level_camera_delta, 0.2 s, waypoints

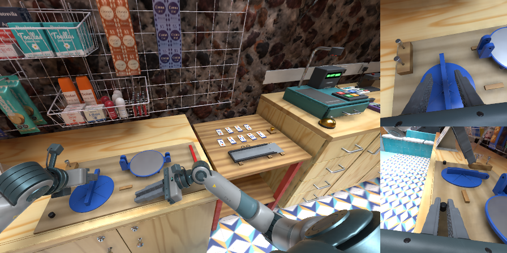R -195 555 322, -91 37 -16, -17 0 98, 15. L -395 495 359, -14 78 60, 97 0 24, 50. Base. Camera 584, 0 57 82, 100 0 0

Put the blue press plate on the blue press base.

R500500500501500499485 L500508500500499501489 B500500500
